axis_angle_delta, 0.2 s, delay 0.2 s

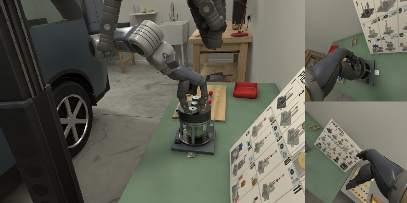R 368 -393 1248, 0 0 -100, 100 0 0, 96, tips 15 -12 123, 21 106 124, 4 106 125, -13 107 122, -28 104 102. L 432 -66 994, 1 -1 -100, -93 -37 0, 17, tips 14 -30 124, 23 -62 125, 6 -63 125, -10 -42 56, -22 -42 51. Base. Camera 389 -649 1288, -11 90 -42, 99 8 -8

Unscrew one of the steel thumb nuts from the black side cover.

right position: 0.1 0.0 0.0; rotation: 0.82 0.57 0.08 0.1
left position: 0.0 0.0 0.0; rotation: 0.04 0.03 1.00 16.7; gripper: 0.2; thumb: 0.2 -1.3 -0.4; index: -0.1 0.5 -0.2; middle: 0.0 0.6 -0.3; ring: 0.0 0.0 0.0; little: 0.0 0.0 0.0
base: 0.0 0.0 0.0
